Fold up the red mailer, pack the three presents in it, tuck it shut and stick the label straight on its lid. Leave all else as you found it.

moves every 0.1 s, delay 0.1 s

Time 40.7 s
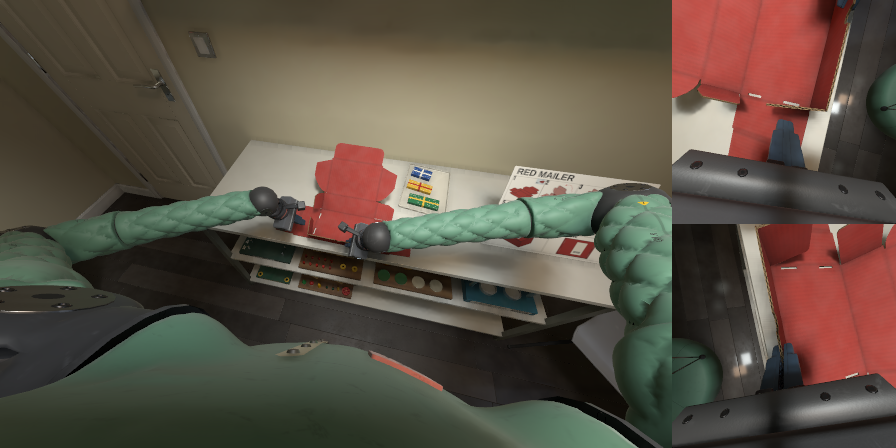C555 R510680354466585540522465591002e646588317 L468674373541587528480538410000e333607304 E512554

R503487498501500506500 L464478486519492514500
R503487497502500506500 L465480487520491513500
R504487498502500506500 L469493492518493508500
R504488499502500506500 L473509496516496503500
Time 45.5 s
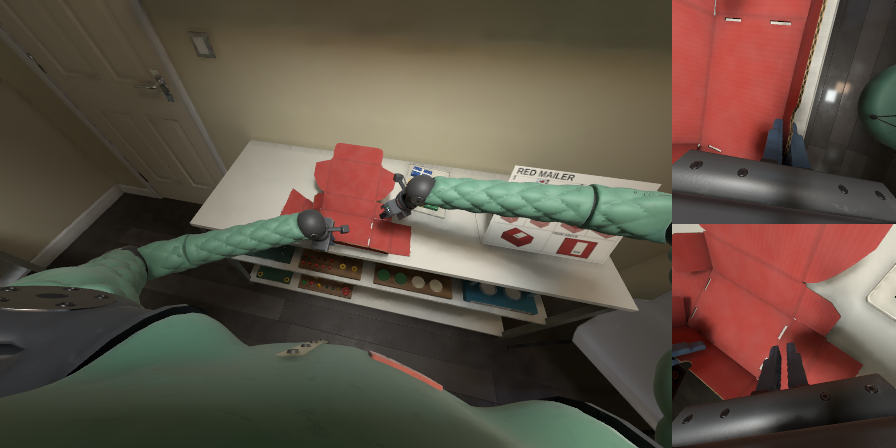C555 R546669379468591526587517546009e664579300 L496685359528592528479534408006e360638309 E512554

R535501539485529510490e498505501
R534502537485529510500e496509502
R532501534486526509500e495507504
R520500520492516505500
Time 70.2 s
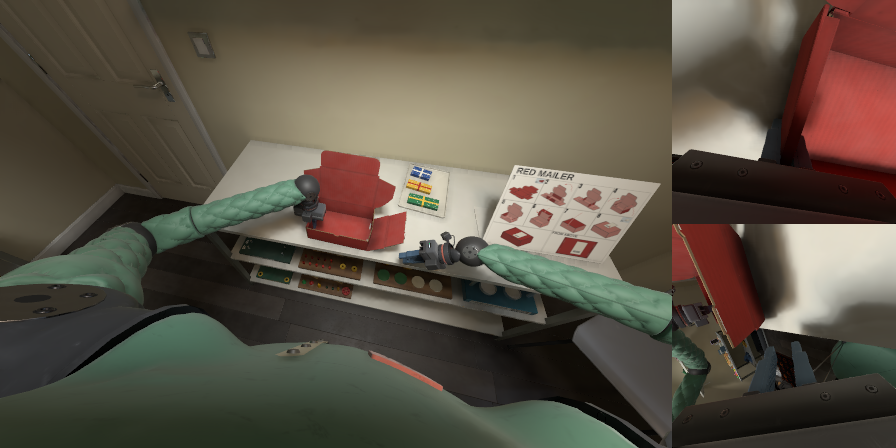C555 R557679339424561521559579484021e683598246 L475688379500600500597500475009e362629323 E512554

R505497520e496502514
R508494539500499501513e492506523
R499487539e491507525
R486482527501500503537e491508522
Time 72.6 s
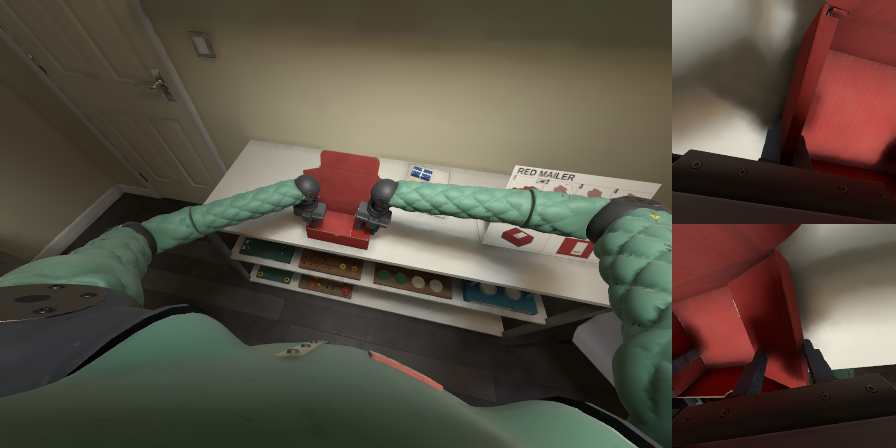C555 R527678367486599504596514475049e648594313 L475688379500600500597500476009e362629323 E512554

R503520498497500489491e479505515
R503524497499500496493e489512504
R504519497
R504507497500500501482
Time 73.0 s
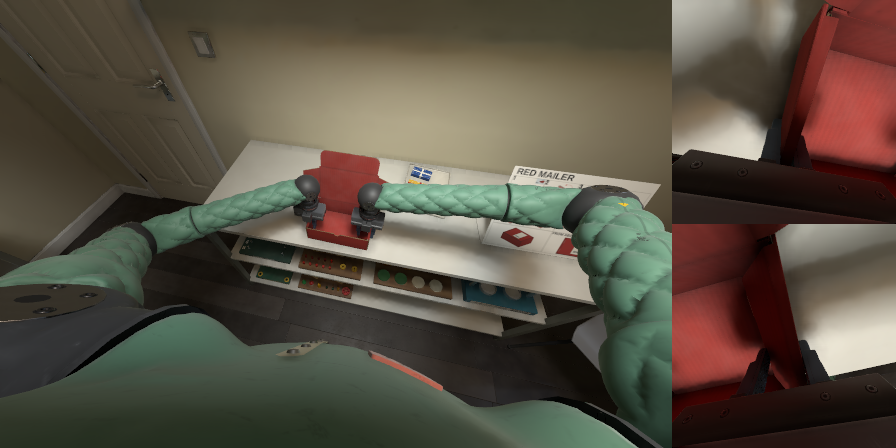C555 R528686366501600500597499475040e639593320 L476688379500600500597500476009e363629323 E512554

R506499497
R506498496500500500490
R507497496500500499490
R508497497500500499490
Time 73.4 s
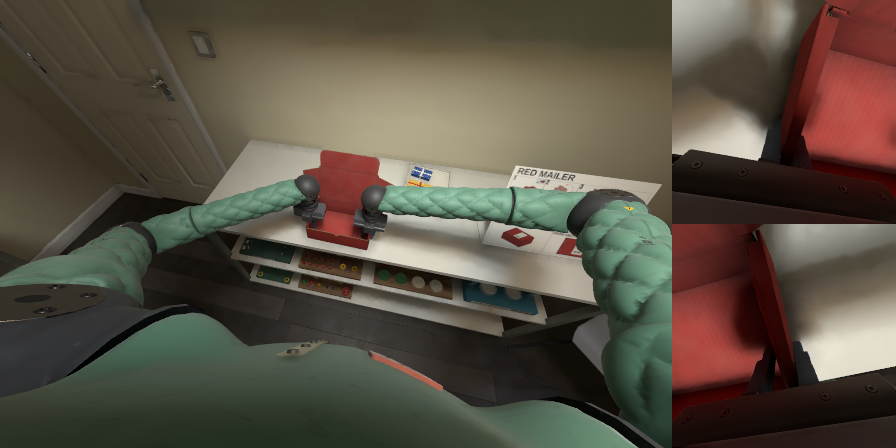C555 R530686365499600501597501475023e641594318 L476688379500600500597500475009e363629322 E512554

R507497498499501499490
R505498499499501498490
R503499499499500498492
R502499499500500499493
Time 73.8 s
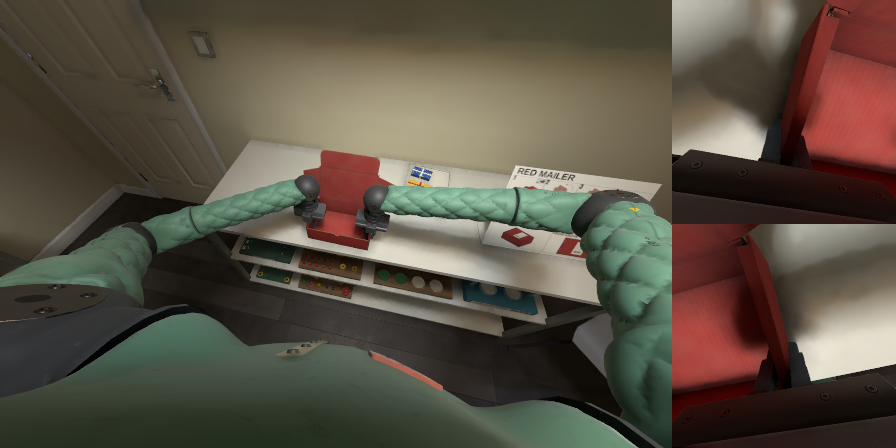C555 R531685365500600500597500475013e642594317 L476688379501600500597499476009e362629322 E512554

R501499499500500499494
R500498499500500500495
R500499499500500500497
R500503499
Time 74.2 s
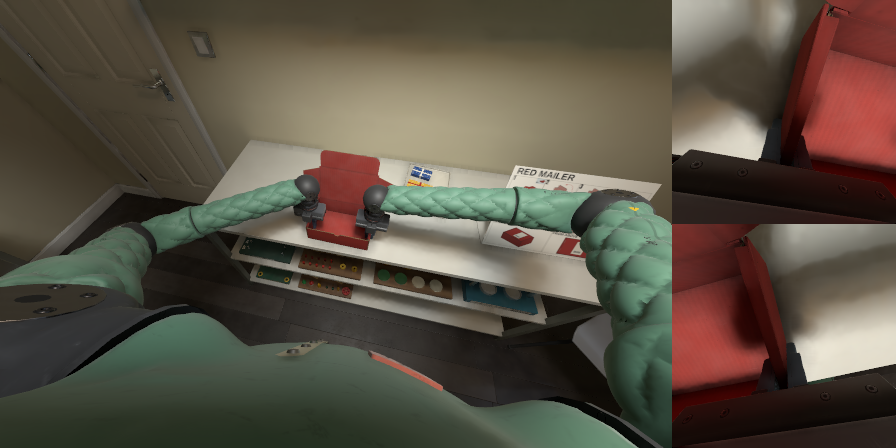C555 R531685365500600500597500475009e642593317 L476688379501600500597499475009e362629322 E512554

R500506499
R501510499
R501513499
R501513499500501500505
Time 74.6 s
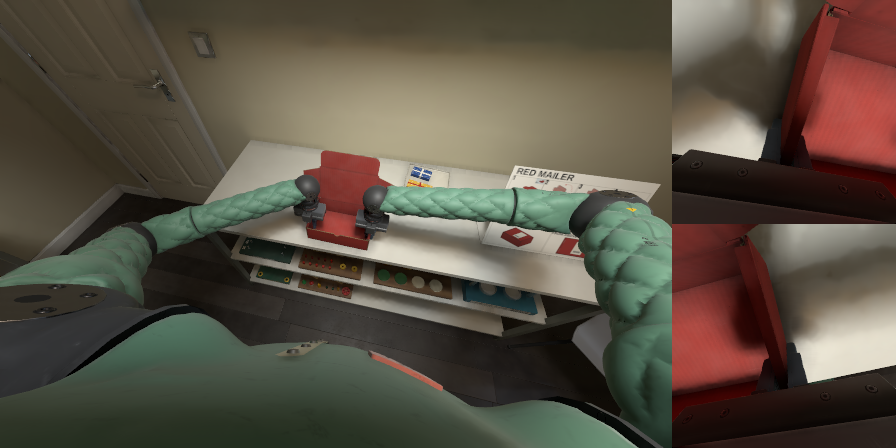C555 R531686365501600500597499476009e642594318 L476688379500600500597500476009e363629323 E512554

hold
hold
hold
R500506499500501500516 L500502498500500500517
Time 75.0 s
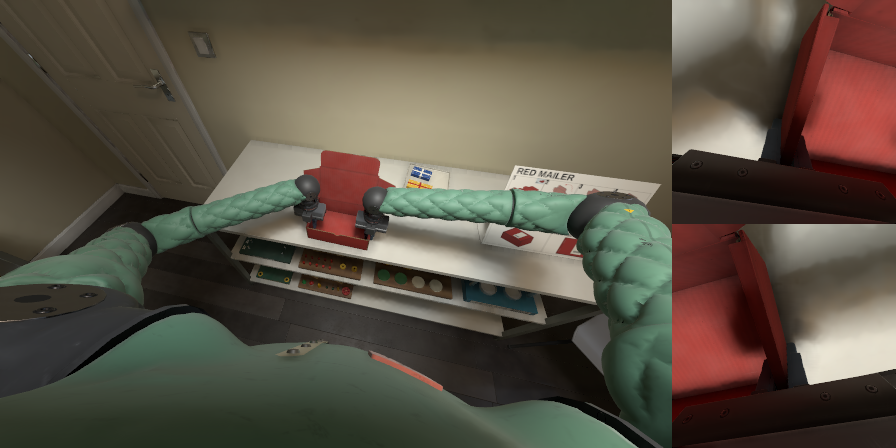C555 R532688365501600500597499475009e642595318 L476688379500600500597500476009e363629323 E512554

hold
hold
hold
R501496499 L501495500
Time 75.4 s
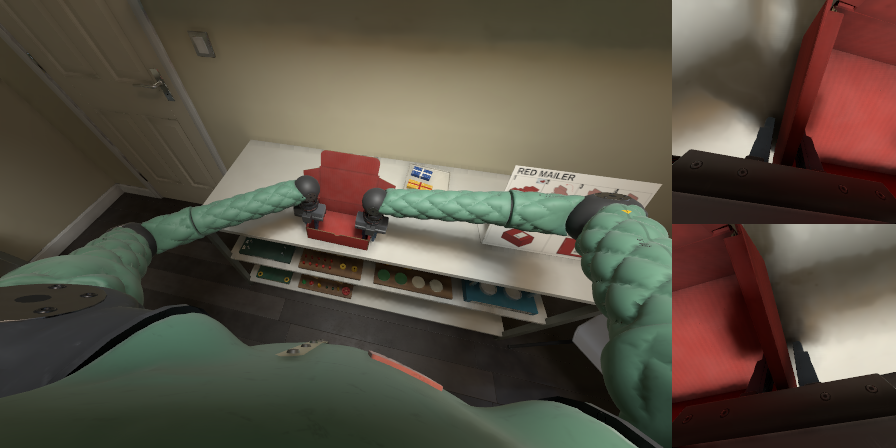C555 R531689365501600500597499475025e641596317 L476689379500600500597500476026e363629322 E512554

R502478504e502487504 L502477505e504492511
R503458509e504478506 L504458510
R504449511e505474506 L504451512
R503454509500500501487e503477506 L504456510500501500486
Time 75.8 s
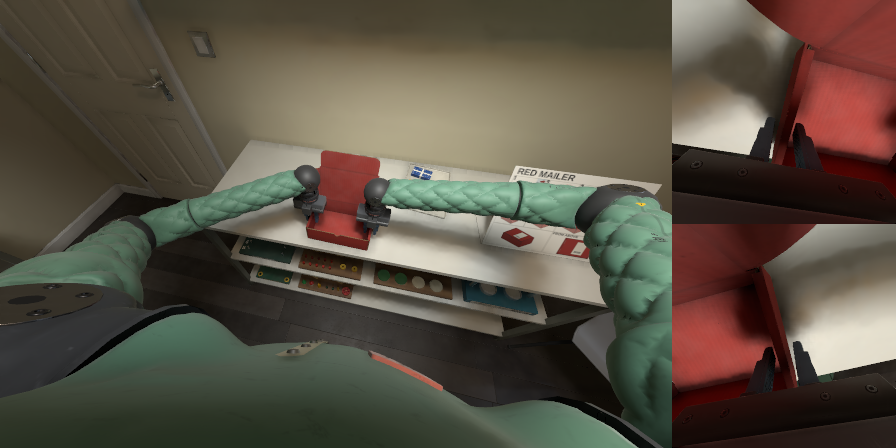C555 R532678367501600500597499475025e643590318 L477677382500600500597500476026e363626325 E512554

R501471505e500486505 L503473506
R500489502500500500475e498497503 L502490502500500500474
L501499499
R499501500 L502500499
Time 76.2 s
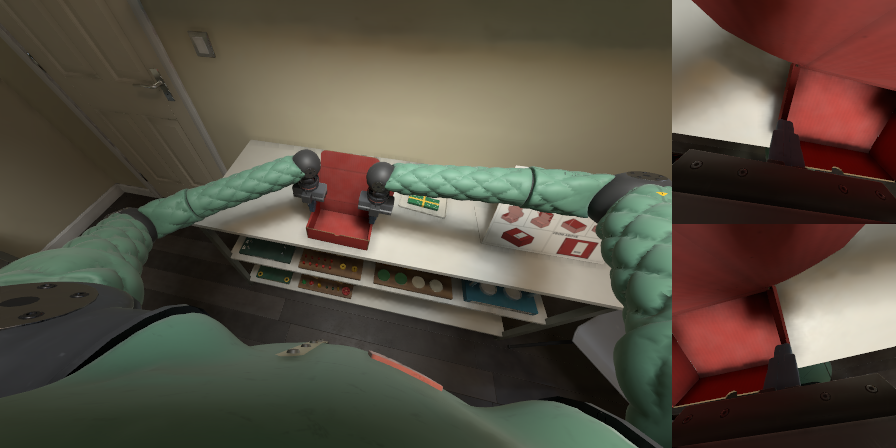C555 R532668370500600500597500475000e644583319 L477668384501600500597499475000e364622329 E512554

R500504499 L502505498
R500509498 L501509498
R501510498 L501509498
R500507499 L501507499
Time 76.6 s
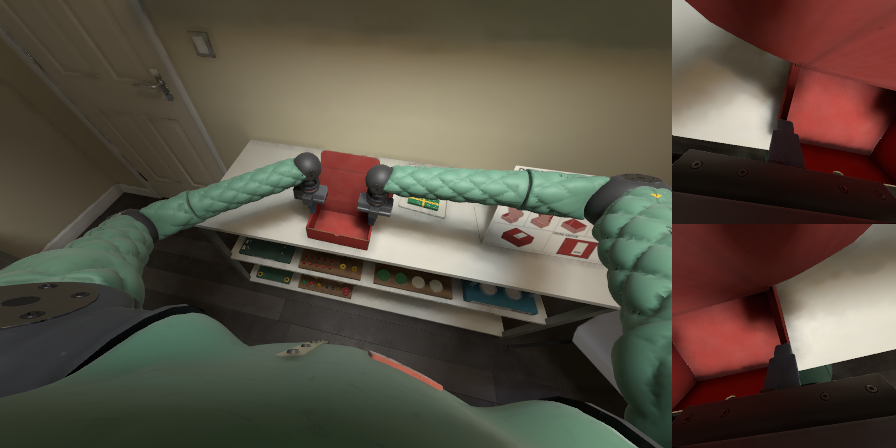C555 R532671370500600500597500475000e644585319 L478671384501600500597499475000e364623329 E512554

R501509499 L500509499
R501511499 L500511499
R501511499 L500512499
R501511499
